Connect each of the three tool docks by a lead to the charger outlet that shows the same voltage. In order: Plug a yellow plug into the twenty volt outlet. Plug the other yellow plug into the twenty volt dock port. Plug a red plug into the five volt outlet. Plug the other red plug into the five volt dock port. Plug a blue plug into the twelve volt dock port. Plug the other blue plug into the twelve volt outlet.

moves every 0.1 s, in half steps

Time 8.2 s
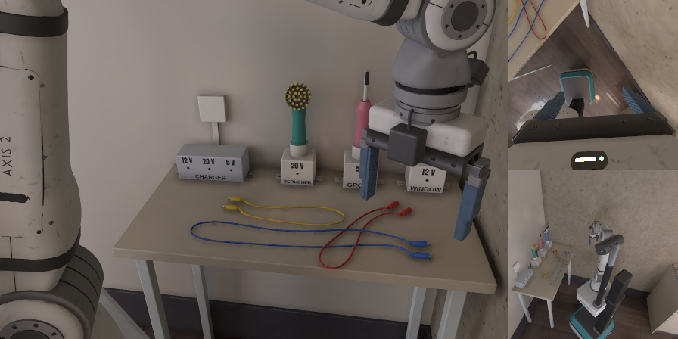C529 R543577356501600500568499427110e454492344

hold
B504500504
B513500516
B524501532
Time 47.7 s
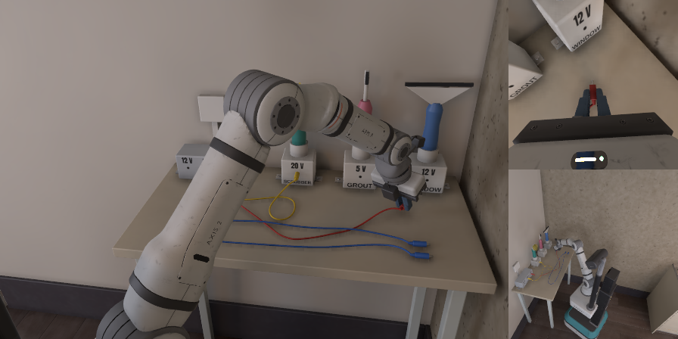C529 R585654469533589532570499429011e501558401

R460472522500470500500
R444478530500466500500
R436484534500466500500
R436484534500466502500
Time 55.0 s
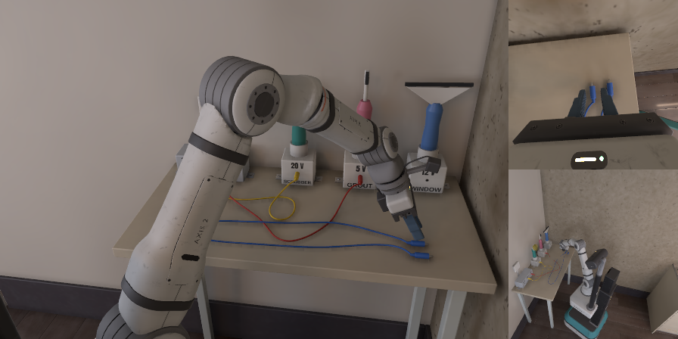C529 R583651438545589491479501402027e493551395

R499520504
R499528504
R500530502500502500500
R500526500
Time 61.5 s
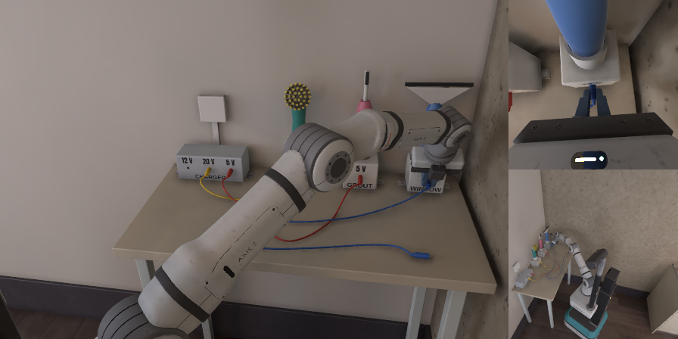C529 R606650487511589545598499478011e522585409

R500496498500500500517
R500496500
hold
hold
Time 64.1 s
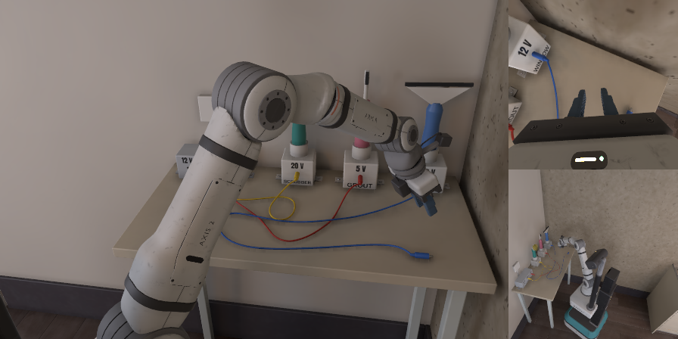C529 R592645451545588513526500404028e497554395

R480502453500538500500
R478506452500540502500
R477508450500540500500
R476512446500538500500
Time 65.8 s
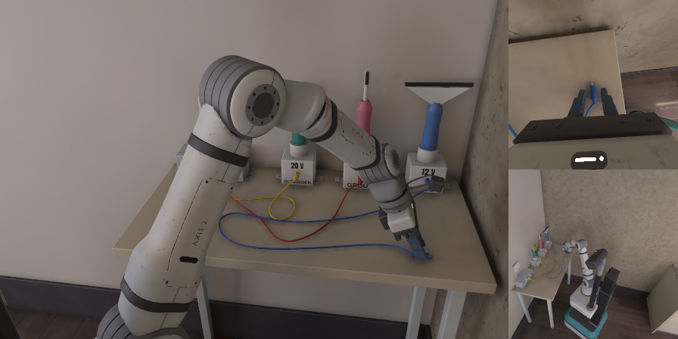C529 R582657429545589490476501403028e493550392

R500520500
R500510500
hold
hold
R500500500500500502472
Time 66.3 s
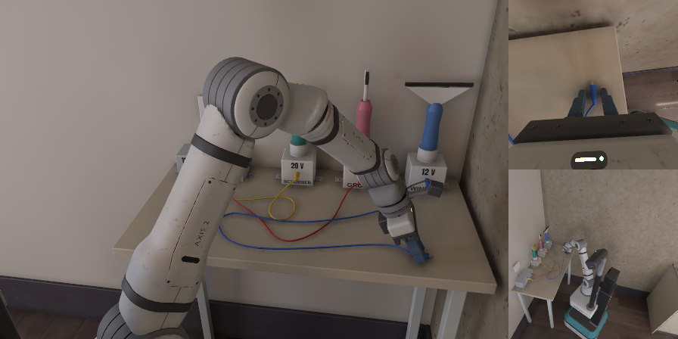C529 R582659429545589490476501403028e495551393

hold
hold
hold
hold
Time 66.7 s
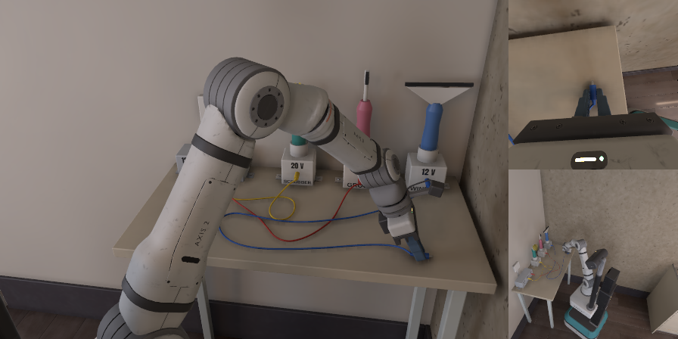C529 R582659429545589490476501403012e495551393

hold
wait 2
R500492500500496500500
R500486500500488498500
R500476500500480498500
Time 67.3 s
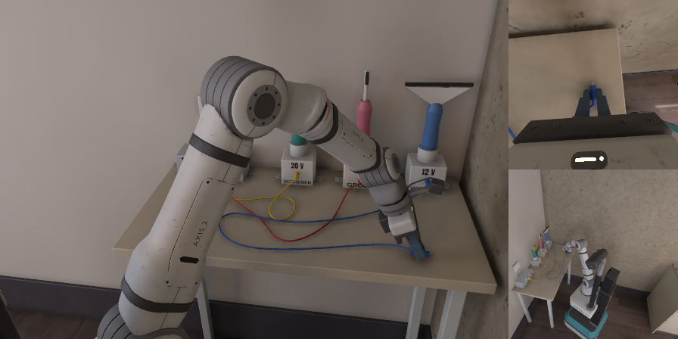C529 R582657429546589492482501402011e494550392

R493470504500472500500
R465468519500468502500
R437468536500470500500
R415472548500472500500
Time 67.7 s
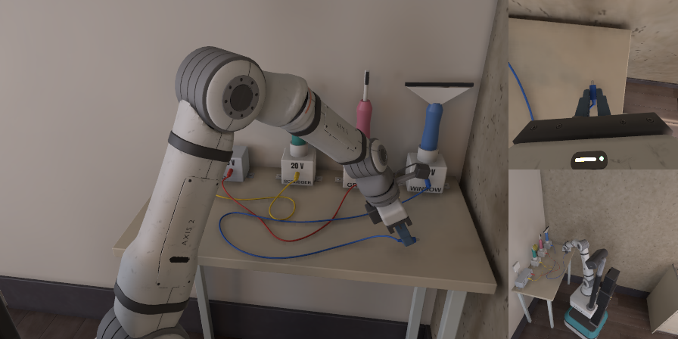C529 R573651434547588502503501400011e487546388

R408478551500474502500
R404480554500476502500
R402482555500478500500
R404484554500478500500
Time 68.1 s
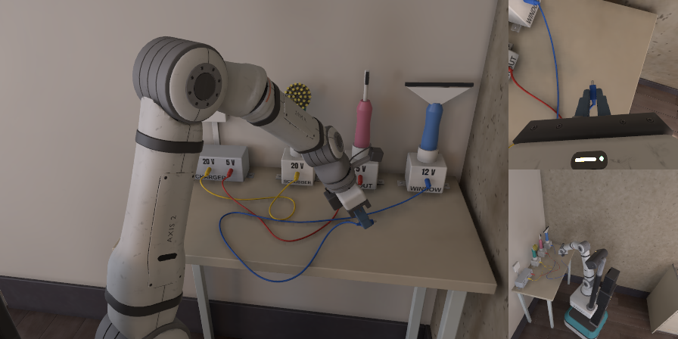C529 R553646445546588510521501402011e474541386

R404486554500476502500
R404490554500476502500
R402492555500476502500
R403494557500476502500
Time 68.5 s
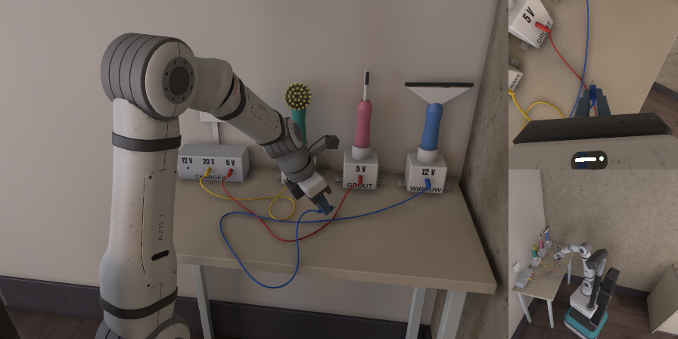C529 R532644457543589518538501407011e465539384

R404496554500476500500
R404496554500478500500
R403496557500478502500
R403496557500476502500
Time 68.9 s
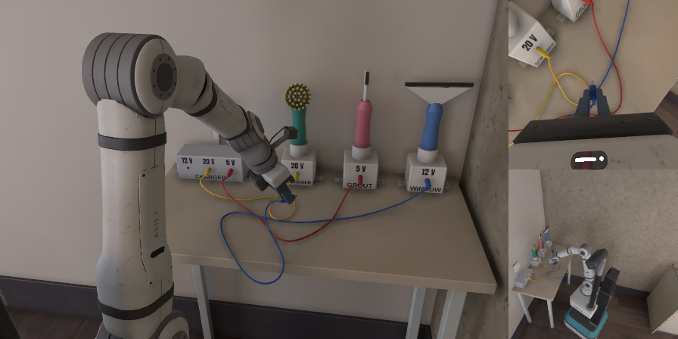C529 R511643469539589525552500415011e460538384

R405496556500476502500
R402496555500476502500
R403496557500476500500
R403498557500476500500
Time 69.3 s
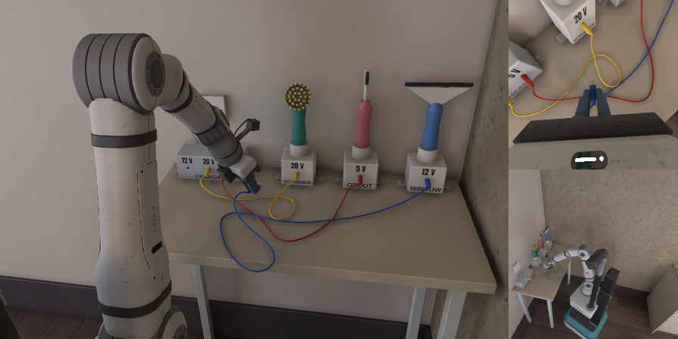C529 R490642480534589531567500425011e455538386

R405500556500476502500
R404502554500476502500
R405504556500476502500
R403508557500476500500
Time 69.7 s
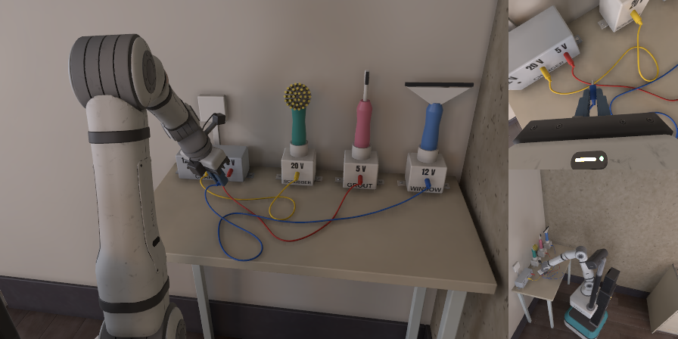C529 R470643492528589536578500438011e451540392

R405510556500476500500
R404510554500476502500
R407512556502476501500
R415516558502474500500
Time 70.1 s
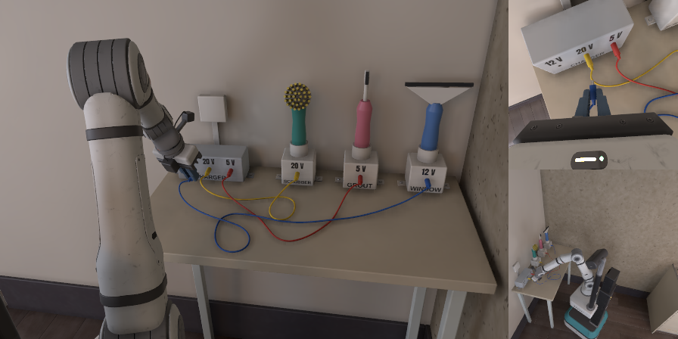C529 R452645502522589540587501451011e446543401

R427518557500470500500
R457518552500468502500
R486518545500470502500
R501516531500476500500
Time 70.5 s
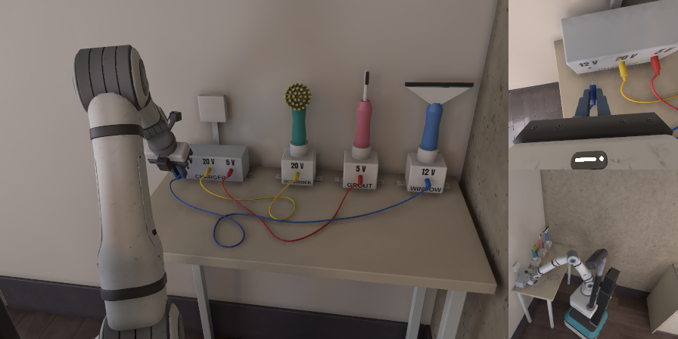C529 R442650514512589544596500473011e444547409

R505510519500484500500
R502504510502492500500
hold
hold
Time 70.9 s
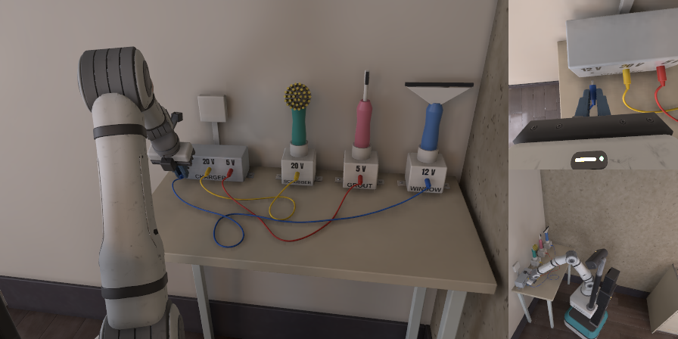C529 R442651516510588546598500478011e444548412

hold
R504500507
R506500517498498500500
R505500521
R505498519500500500500
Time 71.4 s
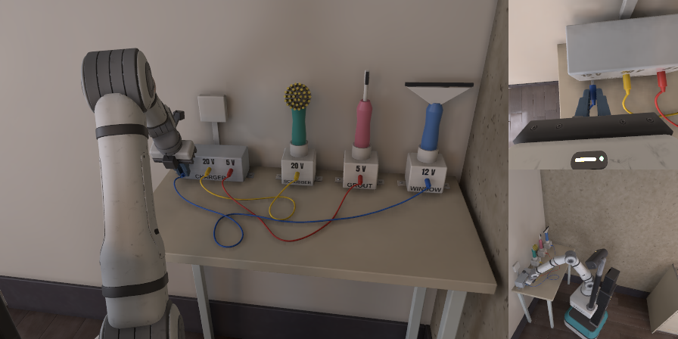C529 R443651519509589545598500479011e445550414

R505498519
R505500521
R506500525
R507500527
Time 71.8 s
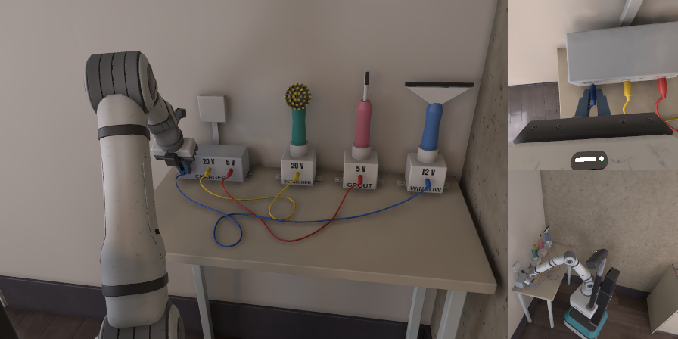C529 R444651522510589544598500479011e445551417

R505500521
hold
hold
R504500516
R502500508
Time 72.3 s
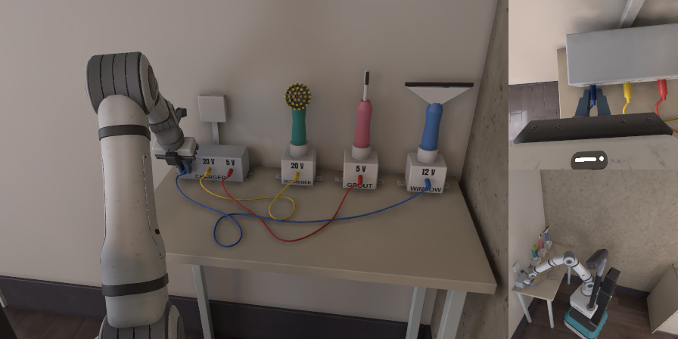C529 R444651522509590543598500479011e445552417

R500498502
R499498496
R499498494
hold
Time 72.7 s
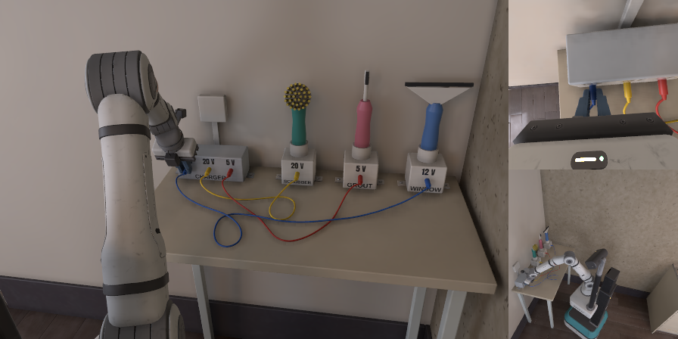C529 R444651522509589545598500479011e445551416

hold
R500498498500500500516
R500498500
R500498502
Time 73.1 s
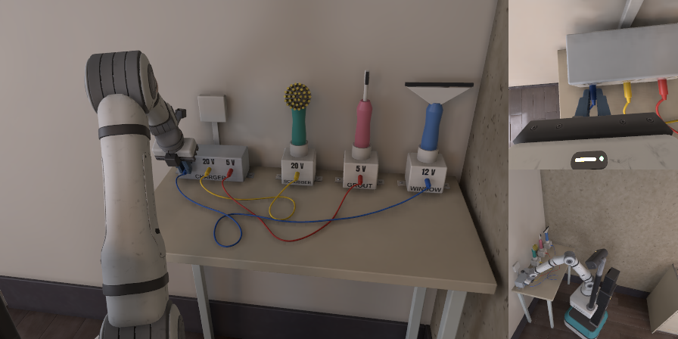C529 R444651522510589545598500479016e445551416

hold
hold
hold
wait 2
R498488490
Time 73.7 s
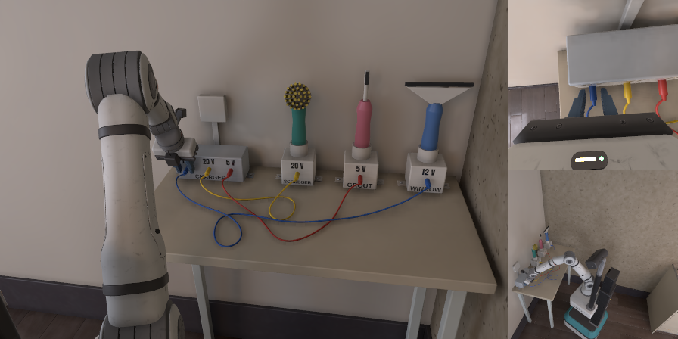C529 R444650522510589545598500479027e445551416

R495472481
R493454465
R490442451
R486436433
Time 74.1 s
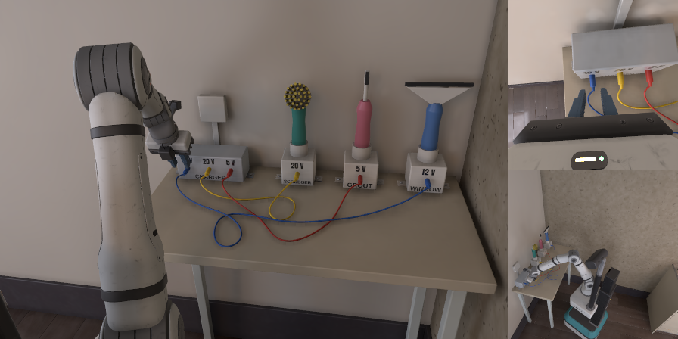C529 R442640514510588546598500479027e445546407

R483434424
R483440424
R486446433
R488460451
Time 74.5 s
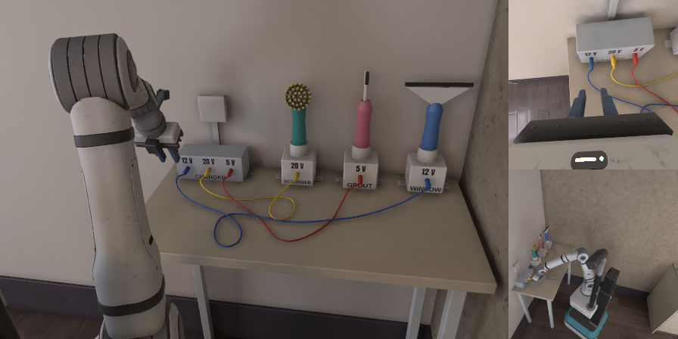C529 R439628499510588546598500479027e446539389

R492474467
R496488483
hold
hold
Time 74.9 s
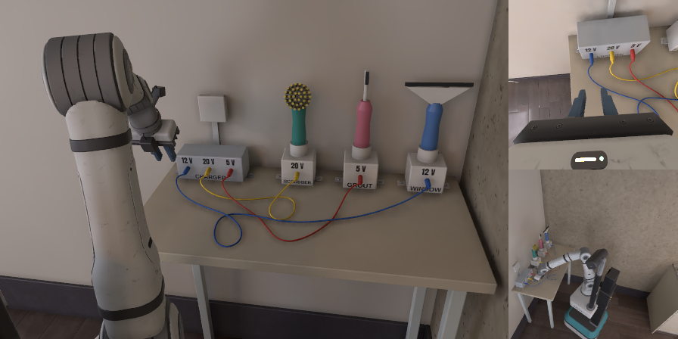C529 R438626495510589545598500479027e446538384

hold
hold
hold
hold
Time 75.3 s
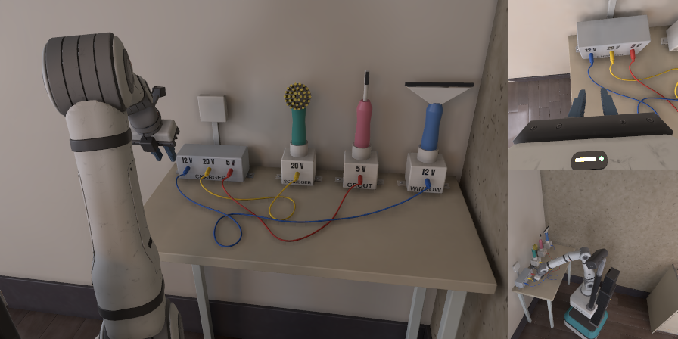C529 R438626495510589545598500479027e446538384

hold
hold
hold
hold
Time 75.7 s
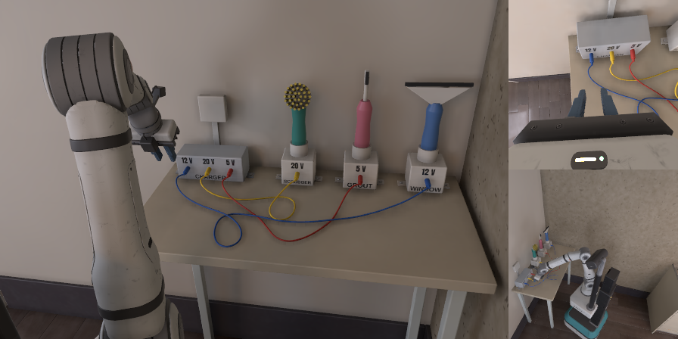C529 R438626495510589545598500479027e446538384

done
